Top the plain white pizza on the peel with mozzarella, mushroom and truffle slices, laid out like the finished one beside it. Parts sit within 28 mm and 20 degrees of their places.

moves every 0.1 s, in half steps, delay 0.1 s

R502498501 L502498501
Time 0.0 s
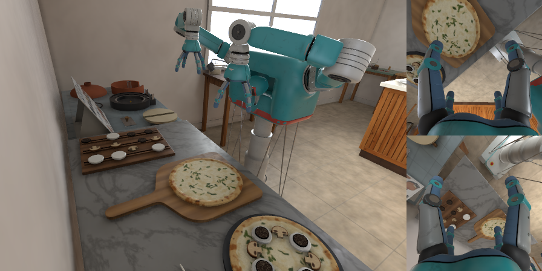C527 R489556521500600500555500416126t500427623i572500623m500572623r428500623e474513592 L530564435500600501445500584126t500573623i573500623m500427623r427500623e595521405

B499500506
B495500520
B491500539
R508494502 L508494502 B488501552
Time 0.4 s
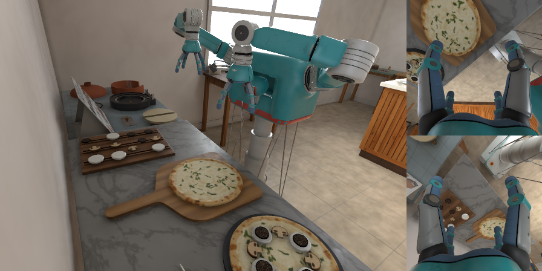C527 R490556519500600500558500418126t500427623i572500623m500572623r428500623e474513590 L534564433500600501442500582126t500573623i573500623m500427623r427500623e599521406

L506496501 B487503557
B488504555
B491505548
B495507531
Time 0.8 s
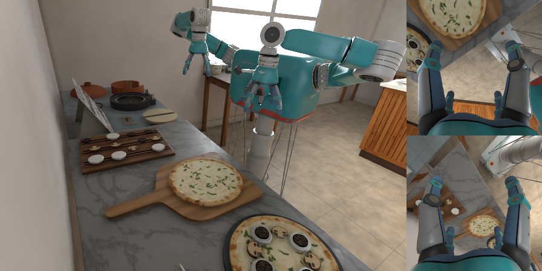C527 R498556509500600500568500427126t500427623i572500623m500572623r428500623e471512578 L553564431500600501432500573126t500573623i573500623m500427623r427500623e620521412

B500508519
B505509520
B510510527
L501498498 B514511534
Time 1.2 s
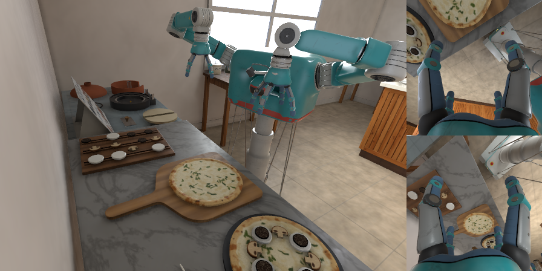C527 R500555502500600500574500433126t500427623i572500623m500572623r428500623e468512568 L562564428500600500426500567126t500573623i573500623m500427623r427500623e631521415

B518512539
B521514545
B524516548
R501498498 B526517551
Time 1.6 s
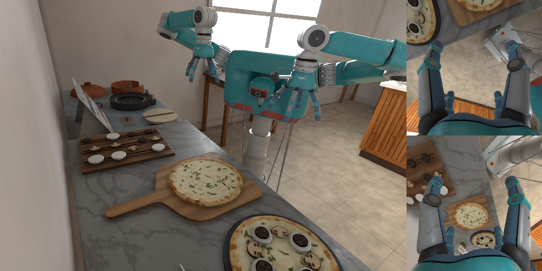C527 R504556480500600500585500448126t500427623i572500623m500572623r428500623e460513541 L577564419500600501415500552126t500573623i573500623m500427623r427500623e647521419

L501498498 B527519552
B527521551
B525523545
B523524537
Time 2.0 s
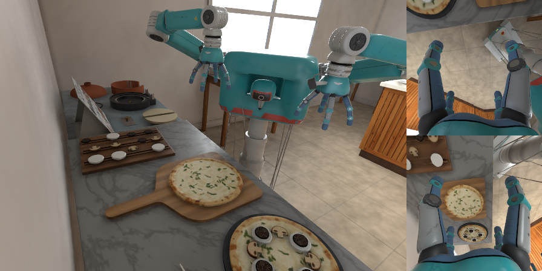C527 R512556454500600500594500467126t500427623i572500623m500572623r428500623e456513505 L597564410500600501405500533126t500573623i573500623m500427623r427500623e665521426

B520526528
B515528516
B510529504
R499496506 B506531490
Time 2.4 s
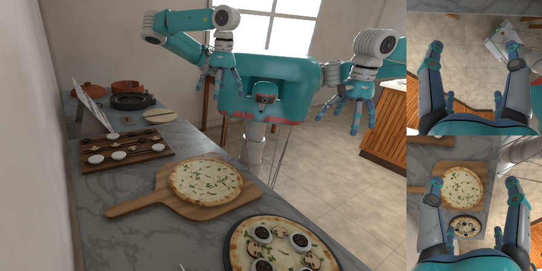C527 R519556437500600500598500480126t500427623i572500623m500572623r428500623e457513478 L609564405500600501402499519126t500573623i573500623m500427623r427500623e676521432

L499496506
R499496506
hold
hold
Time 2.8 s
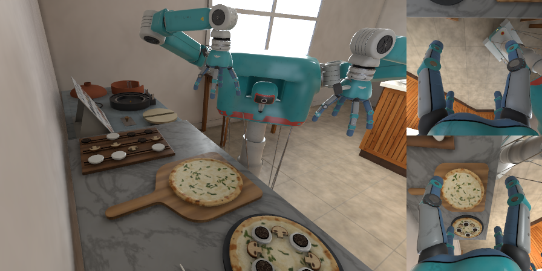C527 R516556439500600500597500478126t500427623i572500623m500572623r428500623e456512479 L605564404500600501403500522126t500573623i573500623m500427623r427500623e674521428

hold
hold
B500500500
Ri503500499r497500499
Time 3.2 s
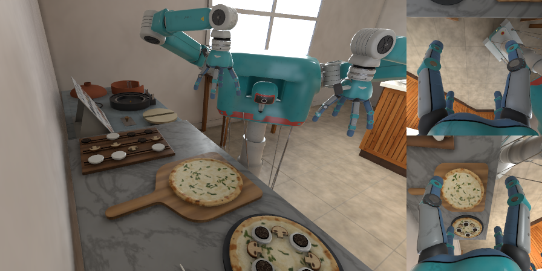C527 R516556439500600500597500477126t500427623i572500623m500572623r428500623e456512479 L606564404500600501403500522126t500573623i573500623m500427623r427500623e673521428

Ri510500495r490500495
Ri512500494r488500494
Ri518500489r482500489
Ri516500489r484500489
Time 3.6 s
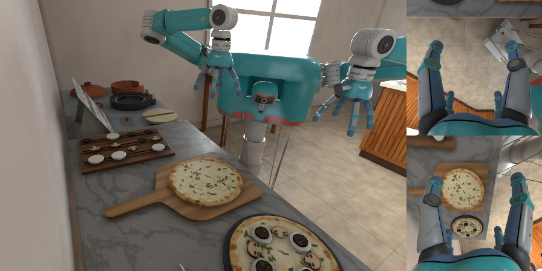C527 R516556439500600500597500478126t500427623i582500619m500572623r418500619e456513479 L606564404500600501403500522126t500573623i573500623m500427623r427500623e673521428

Ri510500492r490500492
Ri506500495r494500495
hold
Rt500503500m500498500
R490508506t500511500m500489500
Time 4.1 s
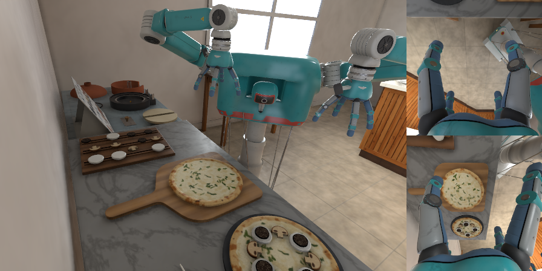C527 R516556439500600500597500478126t500427623i596500609m500572623r404500609e456513479 L606564404500600501403500522126t500573623i573500623m500427623r427500623e673521428

R477522511t500512500m500488500
R455540518t500511500m500489500
R440554522t500507499m500490499
R431564527t500506500m500489500
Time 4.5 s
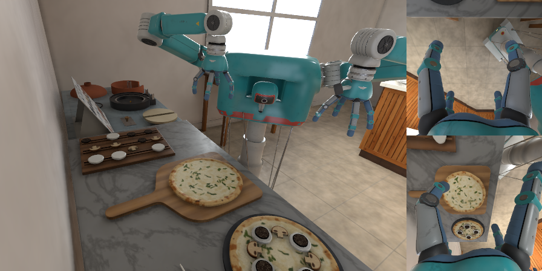C527 R511561441500600500597500478108t500440623i596500608m500560624r404500608e452515483 L606564404500600501403500522126t500573623i573500623m500427623r427500623e673521428

R429568528t500505500m500489500
R428568529t500506500m500488500
R428568529t500507500m500489500
R427568527t500507500m500495500e467522564
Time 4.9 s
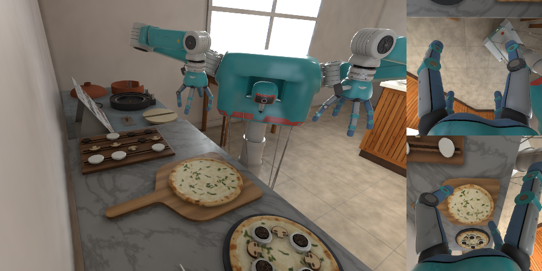C527 R496576446500600500597500478088t500447623i596500608m500548623r404500608e441523495 L606564404500600501403500522126t500573623i573500623m500427623r427500623e673521428

R427568527t500508500m500495500
R427568527t500508500
R426568528t500501500
R428568529t500508499i499500501m500483497r501500501
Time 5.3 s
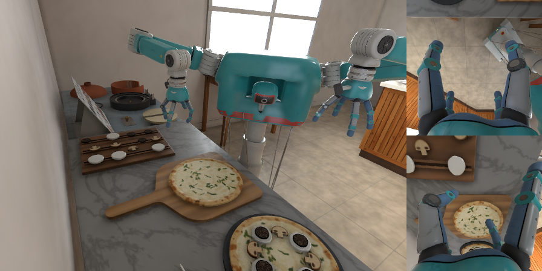C527 R480591452500600500597500478072t500456623i596500608m500541623r404500608e434528509 L606564404500600501403500522126t500573623i573500623m500427623r427500623e673521428

R431566528t500501500i499500500m500498500r501500500
R443552521t500503500m500502500
R459536516i501500499r499500499
R476520508i503500497r497500497
